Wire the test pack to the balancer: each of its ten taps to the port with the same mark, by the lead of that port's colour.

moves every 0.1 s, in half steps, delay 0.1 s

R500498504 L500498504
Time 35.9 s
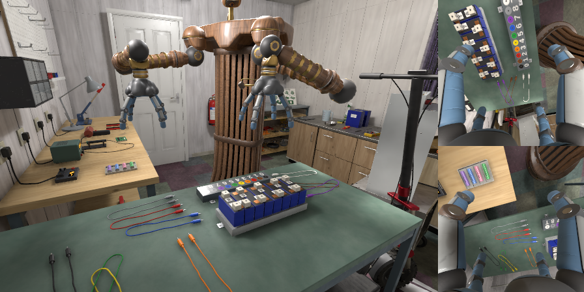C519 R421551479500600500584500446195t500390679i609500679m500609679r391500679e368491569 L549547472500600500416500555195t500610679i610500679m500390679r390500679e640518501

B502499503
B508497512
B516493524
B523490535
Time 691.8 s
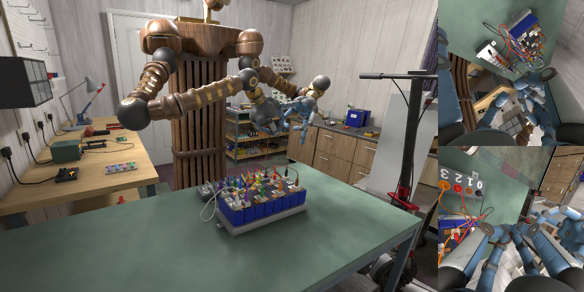C519 R563562482550579536585448498007t500487679i513501679m500514679r486499679e432531424 L587560496443571459560502420024t500522663i646500657m500478663r354500657e634534627

R482548511457448512500t499519488i472498481m500472481r528500481 L596494536523500469500r501500501e536408496
R481550513459446514500 L602520531528502461500e539404484
R481548513463444514500 L605532529530502455500e537406474
R481548513467444516500 L605536529530500455500e532410466
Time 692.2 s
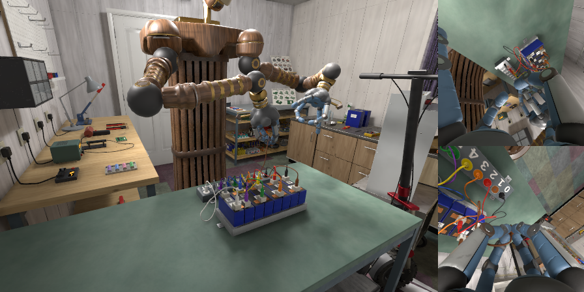C519 R559574484531592522579462547006t500488679i513501679m500513679r487499679e445518420 L609558505459587471560501420024t500522663i646500657m500478663r354500657e641516629

R480548511469444519500 L599534527530500455500e530418463
R482546511471442521500 L589532524526500459500e524434459
R485548513475444521500 L571524519520500467500
R486552511481452521500 L549516514515500475500
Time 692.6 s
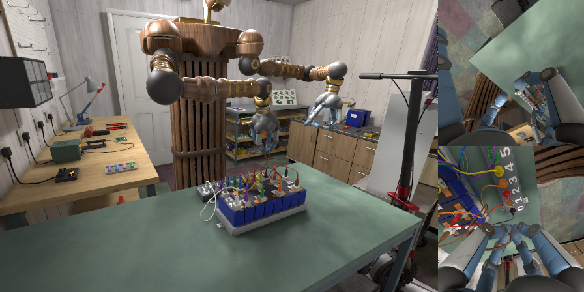C519 R555585486511599509553486584006t500488679i513501679m500513679r487499679e461509420 L632567513488599491560500420024t500522663i646500657m500478663r354500658e646499623

R486558509489468515500 L528510509509500484500
R490560504494486506500e523520511
R492546502e510518508 L498498500502500496500
R496520502t499514492i479498487m500480487r521501487
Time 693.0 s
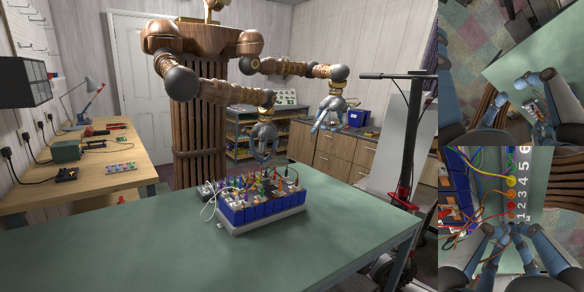C519 R552598487499600500530500595006t500488679i513501679m500513679r487499679e471509424 L641570515499600499560500420024t500522663i646500657m500478663r354500658e648494620

Rt499513492i480498487
Rt499513492
Rt499513492
hold
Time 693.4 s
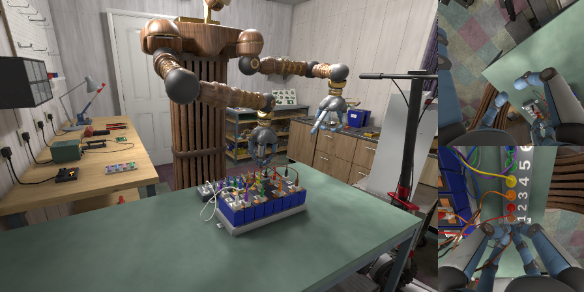C519 R552601487500600500530500595007t500487679i513501679m500514679r486500679e472510424 L640569515500600500560500420024t500522663i646500657m500478663r354500658e648494619

hold
hold
R496512500
R496528500
R498534500
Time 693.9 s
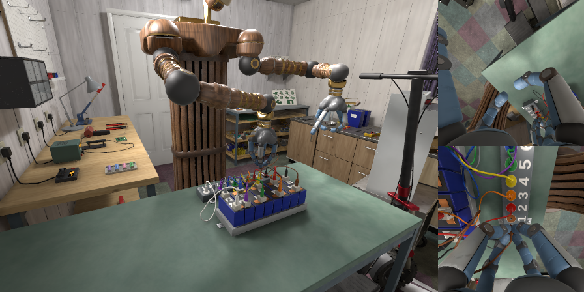C519 R552603487500600500530500595007t500487679i513501679m500514679r486500679e472511424 L640569515500600500560500420024t500522663i646500657m500478663r354500658e648494619

R498532502t500515492i479499487m500480488r520500488
R496528502500500498500
R496524502
R496516502
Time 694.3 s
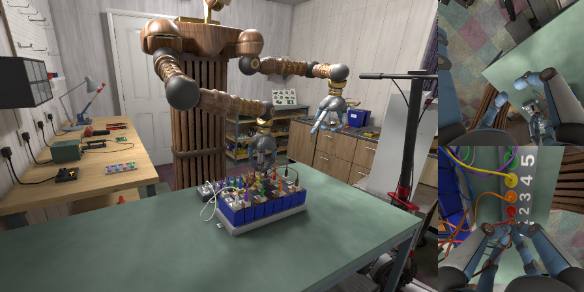C519 R552610487500600500530500595007t500487679i513501679m500514679r486500679e471515425 L641570515500600500560500420024t500522663i646500657m500478663r354500658e648494619

R498510500
R498508500
R498508500
R498506500t500516491i478499486m500478487r522500487
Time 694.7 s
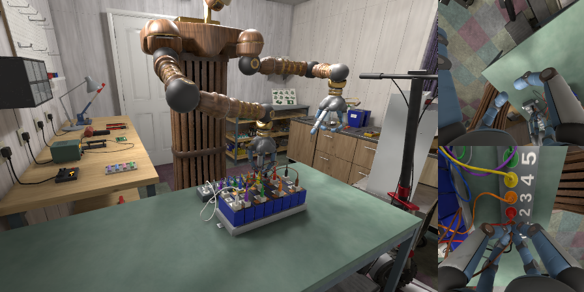C519 R552613487500600500530500595007t500488679i513501679m500514679r486500679e471517426 L640569515500600500560500420024t500522663i646500657m500478663r354500658e648494619

Rt500517489i475499483m500476484r524500484
Rt500519488i473499481m500473482r527500482
Rt500520487i471499480m500472481r528500481
R496504500
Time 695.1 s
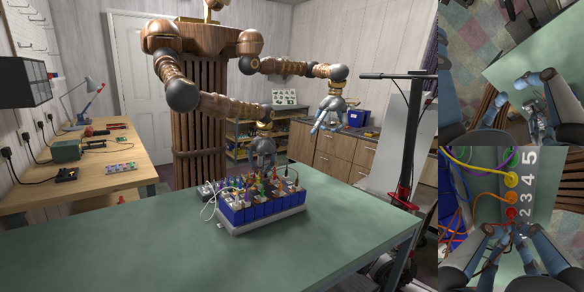C519 R552613487500600500530500595006t500488679i512501679m499514679r486500679e471518426 L640570515500600500560500420024t500522663i646500657m500478663r354500658e648494619

R496510500e504500502
R496516500
R496518500
R496524500
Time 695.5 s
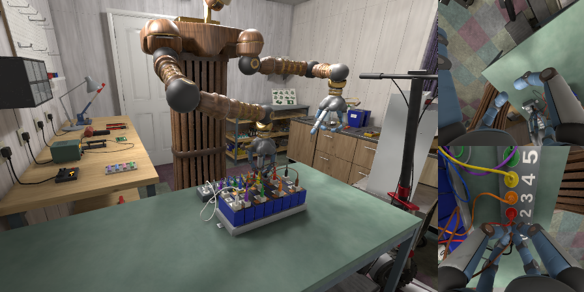C519 R552614487500600500530500595006t500488679i512502679m499514679r487500679e471518426 L640569515500600500560500420024t500522663i646500657m500478663r354500658e648494619

R496530500
R496530500
R496532500
hold
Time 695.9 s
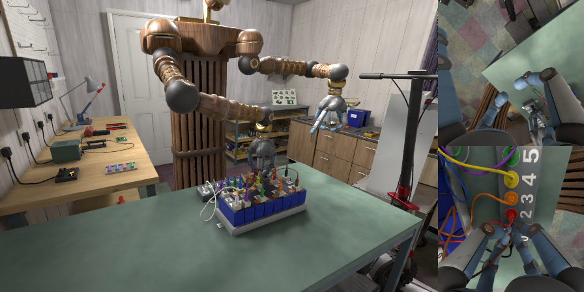C519 R552616487501600500530500595006t500488679i512502679m499513678r487500678e471519426 L640569515500600500560500420024t500522663i646500657m500478663r354500658e648494619

hold
hold
R496518500
R496508500
R498504500
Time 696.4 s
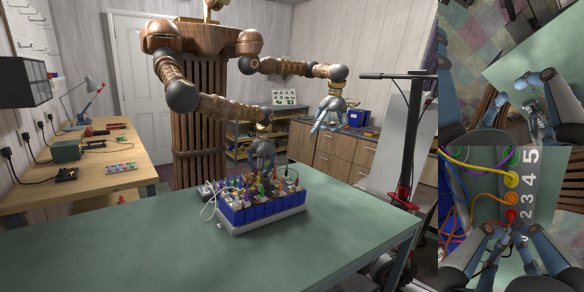C519 R552616487500600500530500595006t500488679i512501679m499514678r487500678e471519426 L640570515500600500560500420024t500522663i646500657m500478663r354500658e648494619

R498498500
R496496500
R498496500
hold
L496498502
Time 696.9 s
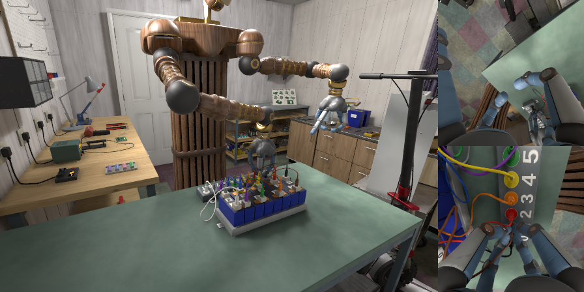C519 R552615487500600500530500595006t500488679i512502679m499514678r487500679e471519426 L641569515500600500560500420024t500522663i646500657m500478663r354500658e648494619

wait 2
R498500500t500519488i472498481m501473482
R496502500t500512492i481498487m501481488r519500488
R496502500t500498497i498499495m501498496r502500496
R498500500t500489500i511499500m500510500r490500500
R498484500t500487500i513499500m500512500r488501500
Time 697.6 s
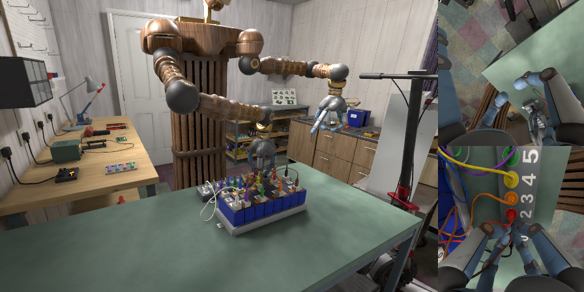C519 R552615487500600500530500595008t500487678i513501678m500514678r486499678e471519426 L640569515500600500560500420024t500522663i646500657m500478663r354500658e648494619

R496462500t500487502i513499502m500512502r487501502e504476494
R496456502i506499501m500506501r494500501e504470492
R498452502t500499501m500501501
R496434502t500502500i499500500r501500500
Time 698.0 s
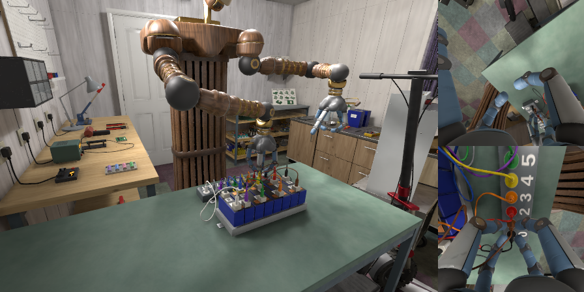C519 R552609486501600500531500595033t500473679i526500679m500526679r474500679e471515425 L640569515500600500560500420024t500522663i646500657m500478663r354500658e648494619

R494418500
R488410495e491452488
R473412487t500501500e475446483
R438430469e437454477
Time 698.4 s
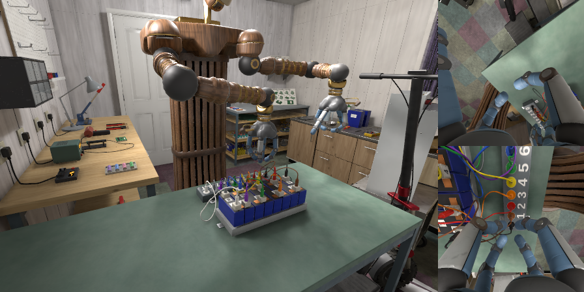C519 R551593486501600500530500595031t500475679i525500679m500525679r475500679e470506422 L640569515500600500560500420024t500522663i646500657m500478663r354500658e648494619

R408452454e401466475
R393464445e379474478
R391466443e375470486
R391468445e372466494
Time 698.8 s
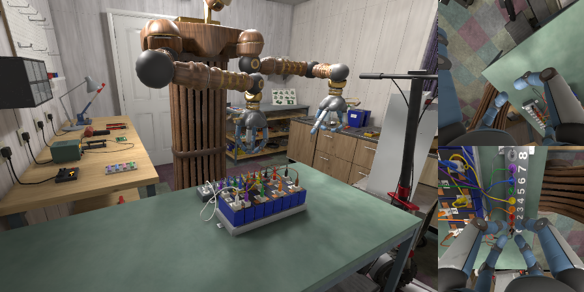C519 R534580477501600500531500595030t500475679i525500679m500525679r475500679e449497417 L640569515500600500560500420024t500522663i646500657m500478663r354500658e648494619

R393468445
R399468449
R408472452
R428480463e413478518
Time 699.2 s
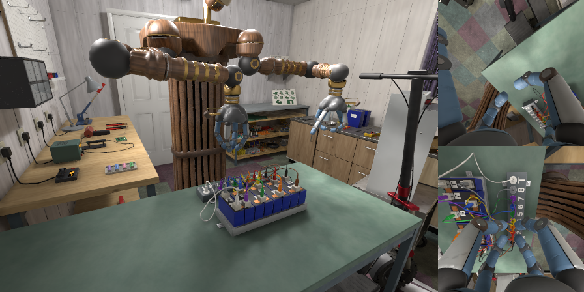C519 R512573464501600500530500595030t500475679i525500679m500525679r475500679e419490416 L640569515500600500560500420024t500522663i646500657m500478663r354500658e648494619

R451486474e443478515
R475492487e474488507
hold
hold
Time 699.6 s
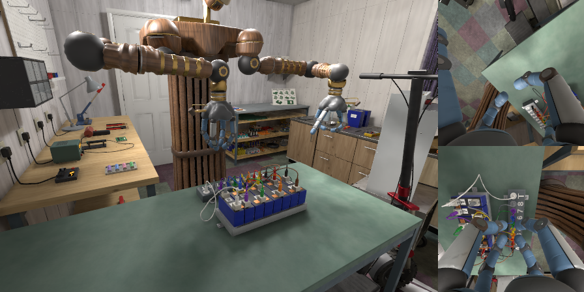C519 R501569458501600500530500595030t500475679i525500679m500525679r475500679e404486420 L640569515500600500560500420024t500522663i646500657m500478663r354500658e648494619

hold
hold
hold
hold
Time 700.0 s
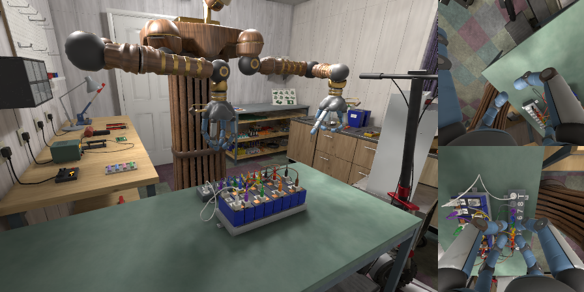C519 R501569458500600500530500595030t500475679i525500679m500525679r475500679e405486419 L640570515500600500560500420024t500522663i646500657m500478663r354500658e648494619

hold
hold
hold
hold
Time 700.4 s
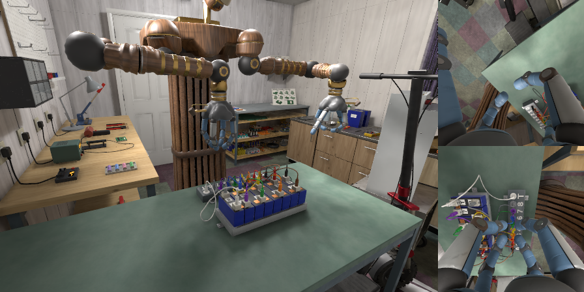C519 R501569458500600500531500595030t500475679i525500679m500525679r475500679e405486419 L640569515500600500560500420024t500522663i646500657m500478663r354500658e648494619

hold
hold
hold
hold
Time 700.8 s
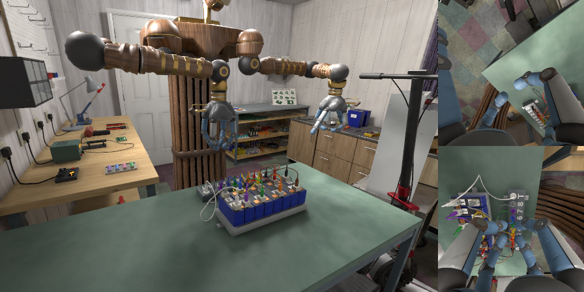C519 R501569458500600500531500595030t500475679i525500679m500525679r475500679e405486419 L640570515500600500560500420024t500522663i646500657m500478663r354500658e648494619

done
